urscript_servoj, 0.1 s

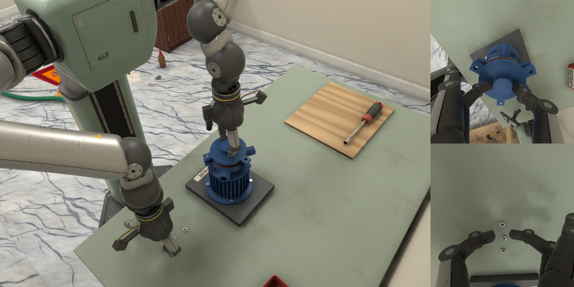R joints 108 41 -126 107 -64 6 -27, 509 -247 32, 1 0 -100, -100 0 -1, 22, tips 0 -21 129, 23 103 129, 0 19 131, -23 103 129. L joints 123 7 -116 94 -65 31 -33, 516 0 189, 0 0 -100, 87 -50 0, 31, tips 0 26 145, 23 -84 143, 0 -23 146, -23 -77 145. Torso joints 703. Base. Camera 869 -402 761, -48 49 -73, 75 66 -5
servoj([1.8817, 0.7181, -2.1916, 1.8636, -1.1121, 0.0961, -0.4735]) # right
rq_move(211) # right
set_thumb([0.000, -0.021, 0.129]) # right
set_index([0.023, 0.103, 0.129]) # right
set_middle([0.000, 0.019, 0.131]) # right
set_ring([-0.023, 0.103, 0.129]) # right
servoj([2.1441, 0.1171, -2.0297, 1.6462, -1.1421, 0.5390, -0.5819]) # left
rq_move(192) # left
set_thumb([0.000, 0.026, 0.145]) # left
set_index([0.023, -0.084, 0.143]) # left
set_middle([0.000, -0.023, 0.146]) # left
set_ring([-0.023, -0.077, 0.145]) # left
set_torso([0.703])
set_base([0.000, 0.000, 0.0000])

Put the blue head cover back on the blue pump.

servoj([1.8806, 0.7184, -2.1923, 1.8625, -1.1108, 0.0958, -0.4749]) # right
set_index([0.023, 0.103, 0.128]) # right
set_ring([-0.023, 0.103, 0.128]) # right
servoj([2.1445, 0.1093, -2.0312, 1.6285, -1.1416, 0.5485, -0.5917]) # left
rq_move(223) # left
set_thumb([0.000, 0.006, 0.138]) # left
set_index([0.023, -0.089, 0.140]) # left
set_middle([0.000, 0.007, 0.132]) # left
set_base([0.000, 0.000, -0.0005])
